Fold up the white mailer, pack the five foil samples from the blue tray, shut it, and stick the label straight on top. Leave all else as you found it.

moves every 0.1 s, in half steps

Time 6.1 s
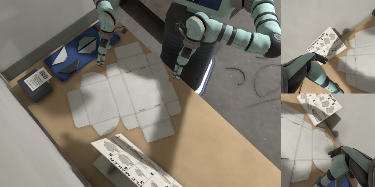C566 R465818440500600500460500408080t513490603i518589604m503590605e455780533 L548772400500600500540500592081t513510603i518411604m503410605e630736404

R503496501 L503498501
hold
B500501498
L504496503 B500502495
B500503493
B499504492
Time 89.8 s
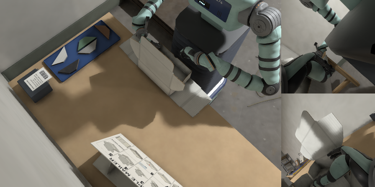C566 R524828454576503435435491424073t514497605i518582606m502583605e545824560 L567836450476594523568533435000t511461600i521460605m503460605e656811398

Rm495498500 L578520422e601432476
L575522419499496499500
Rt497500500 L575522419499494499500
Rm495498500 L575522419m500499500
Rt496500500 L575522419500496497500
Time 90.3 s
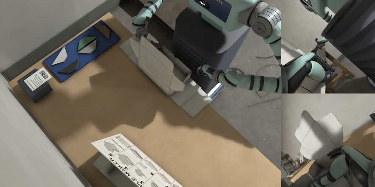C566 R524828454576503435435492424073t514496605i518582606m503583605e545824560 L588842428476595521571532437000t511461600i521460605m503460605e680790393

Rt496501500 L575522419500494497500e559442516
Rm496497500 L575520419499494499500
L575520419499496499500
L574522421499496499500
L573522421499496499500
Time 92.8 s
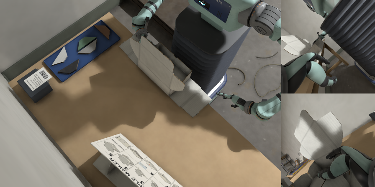C566 R524828454576503435435493424050t515513606i517572606m506579605e545824560 L620852393476595518576530442069t513482604i519424608m503378592e697776401

R504502501496506504500t499489500i500507500m498502500 L493542499i501491498m500491492
R507500501492510506500t498485499i500510500m498505500 L483576495i501491497
R506500500493508505500t496483498i501511499m498507500 L458566477i501491497e451566485
Rt495485498 L441536461i501491496m501498497
R499504501500500500500t494487497m498504500 L456512470i500491496
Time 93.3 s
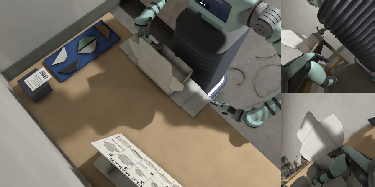C566 R524828453572504431432487428076t518497605i518585606m505587605e550825559 L611866387476595519575531442075t513482604i520415605m504373588e687791399

Rt493490497 Li500491496
R502502504t491491497m498501500 Li500491496m500497496
Rt490493497 L502496504i501491496
Rt489495497m498499500 Li501491495
Rt494505501i500498500m499497500 Li501491495
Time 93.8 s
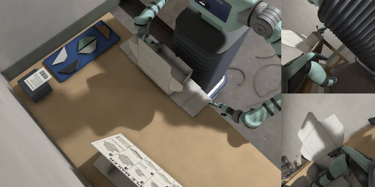C566 R524828453572504431432487428080t516490603i518585606m504589605e550825560 L610866387476595518576530442080t513482604i520406602m504373588e685791398

Rt496518504i499491502m499492501 Li501491495
Rt497519504i499491502m499492501 L501496501i501491495
Rt497509501i500498500m499495500 L501496501i501492495
Rt498499500i500504499m499500500 Li501492494
Rt498493499i500506499 Li501492494
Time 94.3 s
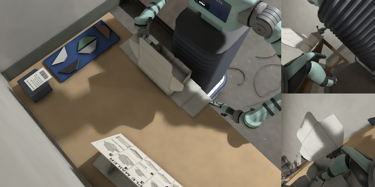C566 R524828453572504431432487428062t515505607i517576608m504583605e550825559 L611866387476595518576530442081t513482604i521397597m504373588e685791398

Rt498491498i500507498m499502500 Li501492494
Rt498493498i500507498 Li501492494
Rt497493499m499501500 Li501492494
Ri500505499m499501500 Li500493493
Rt496495499 Li500493493
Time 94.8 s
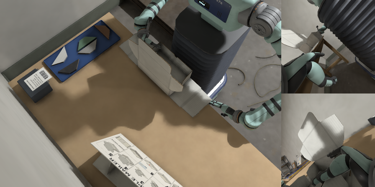C566 R524828453572504431432487428074t517497605i517582606m504586605e550825559 L611866387476595518576530442081t513482604i522388590m504373588e685791398

Rt496497499 Li501493493
Ri501503499 Li501493493
Li501494493
R501500501496500502500t495496499 Li500497496
hold
